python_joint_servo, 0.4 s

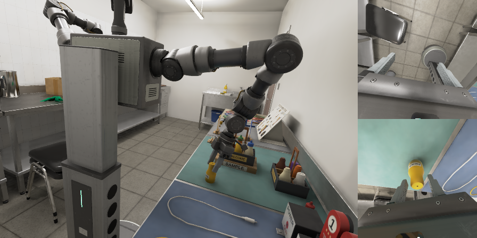R joints 31 106 -96 132 -34 -7 163, 80 -475 76, -15 27 -95, -87 -49 0, 52. L joints -18 131 18 113 -68 33 133, 416 478 387, 0 0 -100, 0 -100 0, 110. Torso joints 848. Base. Camera -633 -534 462, 92 30 -27, 34 -93 10
right.servo_j([0.534, 1.858, -1.669, 2.302, -0.587, -0.115, 2.837])
right.gripper.move(0.052)
left.servo_j([-0.319, 2.293, 0.315, 1.964, -1.187, 0.582, 2.315])
left.gripper.move(0.110)
torso.move(0.848)
base.move(0.000, 0.000, 0.000)

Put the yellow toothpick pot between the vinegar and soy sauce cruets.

right.servo_j([0.534, 1.860, -1.668, 2.303, -0.588, -0.115, 2.837])
right.gripper.move(0.029)
